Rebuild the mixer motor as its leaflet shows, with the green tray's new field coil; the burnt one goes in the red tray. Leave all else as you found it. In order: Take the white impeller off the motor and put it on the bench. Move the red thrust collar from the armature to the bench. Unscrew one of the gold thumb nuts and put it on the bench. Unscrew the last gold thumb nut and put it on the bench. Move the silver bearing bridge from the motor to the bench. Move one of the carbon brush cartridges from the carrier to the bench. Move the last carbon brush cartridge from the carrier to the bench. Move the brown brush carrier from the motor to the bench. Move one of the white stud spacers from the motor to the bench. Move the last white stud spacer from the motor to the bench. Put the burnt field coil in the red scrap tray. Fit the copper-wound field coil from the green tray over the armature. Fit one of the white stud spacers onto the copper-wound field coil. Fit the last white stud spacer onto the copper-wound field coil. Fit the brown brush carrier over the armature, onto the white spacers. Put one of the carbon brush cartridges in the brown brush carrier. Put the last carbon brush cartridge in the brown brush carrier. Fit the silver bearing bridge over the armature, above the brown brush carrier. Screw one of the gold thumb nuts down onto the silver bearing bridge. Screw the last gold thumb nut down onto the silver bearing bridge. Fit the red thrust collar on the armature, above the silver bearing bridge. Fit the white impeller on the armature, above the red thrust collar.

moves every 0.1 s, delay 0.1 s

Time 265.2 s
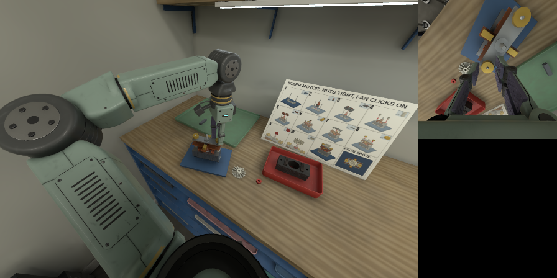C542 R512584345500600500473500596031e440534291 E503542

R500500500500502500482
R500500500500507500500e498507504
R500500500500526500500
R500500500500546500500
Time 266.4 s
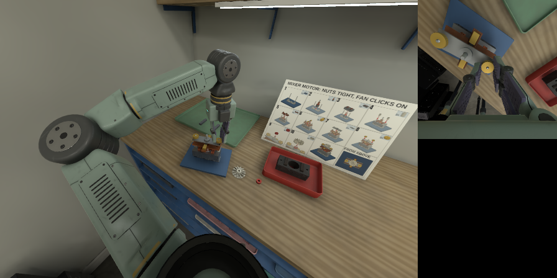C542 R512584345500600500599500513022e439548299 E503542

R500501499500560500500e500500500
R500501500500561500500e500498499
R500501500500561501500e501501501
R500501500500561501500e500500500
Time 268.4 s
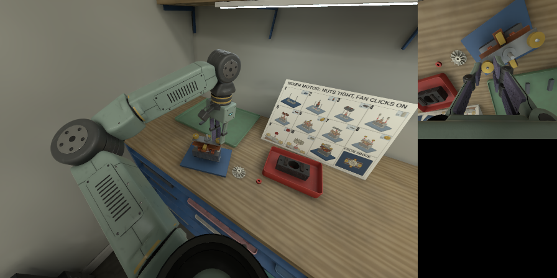C542 R512584345500600500434500575022e439551301 E503542

R501500500500475500514
R501500500500450500509
R500500500501440500500e500474486
R499500500500440500500
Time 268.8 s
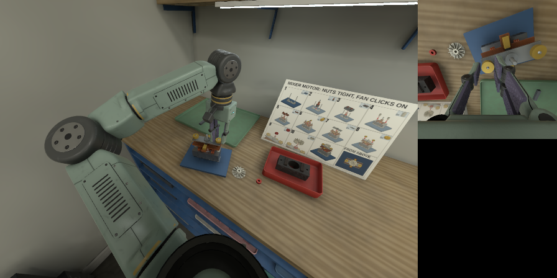C542 R512584345500600500412500548030e439548299 E503542

R499499500500439500500
R500500501500440500500e502488493
R500500500500441500500e500500500
R500500500500441499500e500499499
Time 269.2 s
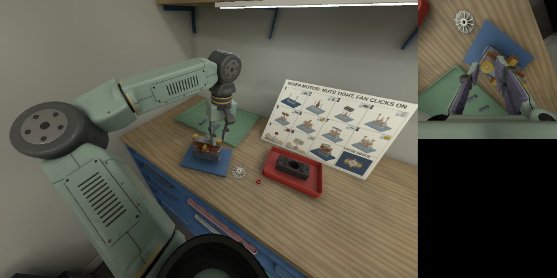C542 R512584345500600500408500460031e440538294 E503542

R500500500501440500500e499499499
R500500500500439500500e500502501
R500500501500440500500e500501500
R500500501500440500500e500501500
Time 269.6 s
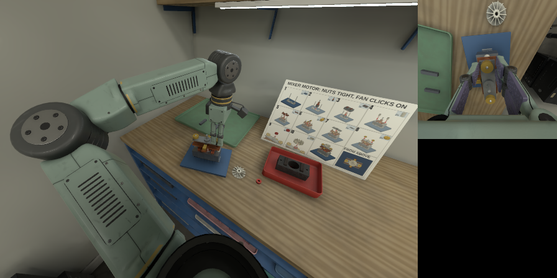C542 R512584345500600500473500404031e439539294 E503542

R500499500500440500500e499504502
R500499499500441500500e499499499
R500500500500441500500e499499499
R500500500500440500500e499502501
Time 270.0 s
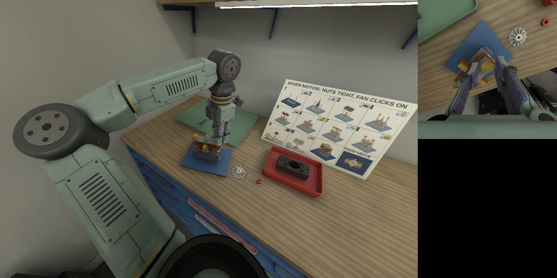C542 R512584345500600500559500419031e439539294 E503542

R500501500500439500500e500499499
R500501500500439500500e500499499
R500500500500440500500e500501500
R500499500500439500500e500499499
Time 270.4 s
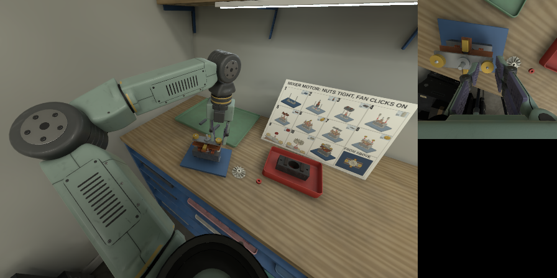C542 R512584345500600500600500494031e439539294 E503542

R500500500500441500500e500499499
R500500499500441500500e500499499
R500500499500441500500e500499500
R500500500500440500500e500499500
